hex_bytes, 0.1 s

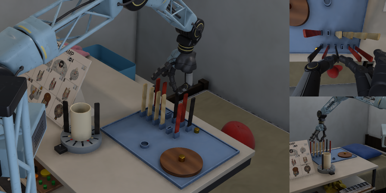R 178 882 1582, -7 100 6, -67 -9 74, 0, tips 0 -11 175, 30 111 167, 0 12 177, -30 111 168. Base. Camera 1053, 3 51 86, 100 -5 0

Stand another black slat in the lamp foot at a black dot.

8028087E0800800800FFF8008008008007E28168008008008008127F9800800800
